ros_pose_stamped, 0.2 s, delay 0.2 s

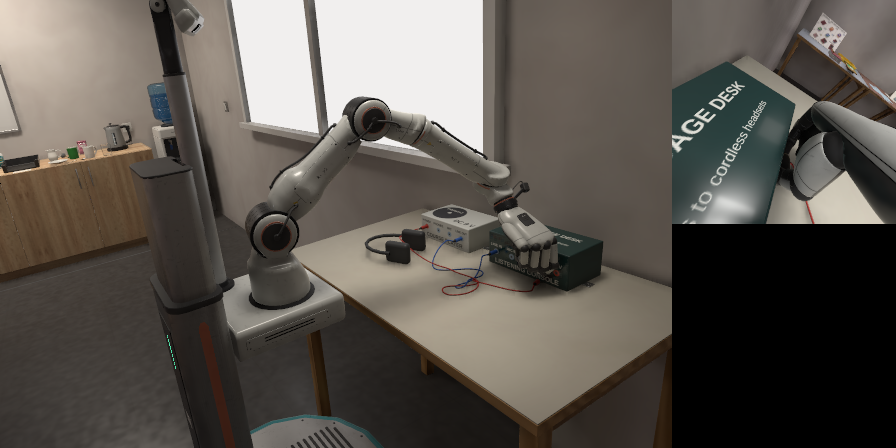R 693 -280 35, 6 0 -100, -8 -100 0, 0, tips 24 56 154, 27 74 156, 9 62 96, -14 59 86, -31 58 78. Base. Camera -334 -1039 660, 46 82 -34, 85 -52 -10
pose: {position: {x: 0.6931, y: -0.2805, z: 0.0352}, orientation: {x: 0.999, y: -0.039, z: 0.028, w: 0.000}}
gripper: {position: 0.0000}
thumb: {thumb_x: 0.0239, thumb_y: 0.0559, thumb_z: 0.1541}
index: {index_x: 0.0266, index_y: 0.0739, index_z: 0.1563}
middle: {middle_x: 0.0090, middle_y: 0.0621, middle_z: 0.0963}
ring: {ring_x: -0.0138, ring_y: 0.0586, ring_z: 0.0857}
little: {little_x: -0.0307, little_y: 0.0575, little_z: 0.0778}
base: {forward: 0.0000, left: 0.0000, turn_left: 0.000}

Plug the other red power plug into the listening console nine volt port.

pose: {position: {x: 0.6565, y: -0.2808, z: 0.0352}, orientation: {x: 0.999, y: -0.039, z: 0.028, w: 0.000}}
gripper: {position: 0.0115}
thumb: {thumb_x: 0.0240, thumb_y: 0.0440, thumb_z: 0.1546}
index: {index_x: 0.0248, index_y: 0.0905, index_z: 0.1563}
middle: {middle_x: 0.0090, middle_y: 0.0621, middle_z: 0.1010}
ring: {ring_x: -0.0137, ring_y: 0.0574, ring_z: 0.0928}
little: {little_x: -0.0297, little_y: 0.0553, little_z: 0.0827}
base: {forward: 0.0001, left: 0.0000, turn_left: 0.000}
